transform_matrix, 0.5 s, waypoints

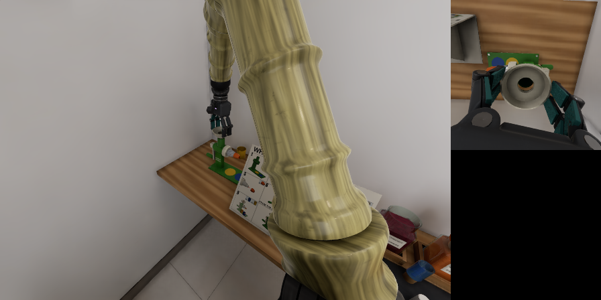R 710 -510 245, 0 0 -100, 100 -6 0, 84. Base. Head -39 34. Camera 119 -57 636, 64 -52 -56, -63 -78 0
matrix: 0.058 0.998 0.003 0.710 0.998 -0.058 0.004 -0.510 0.004 0.003 -1.000 0.245; gripper: 0.084
base: 0.000 0.000 0.000
head: -0.684 0.599

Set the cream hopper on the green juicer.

matrix: 0.059 0.998 0.003 0.710 0.998 -0.059 0.004 -0.509 0.004 0.003 -1.000 0.230; gripper: 0.074
head: -0.682 0.599
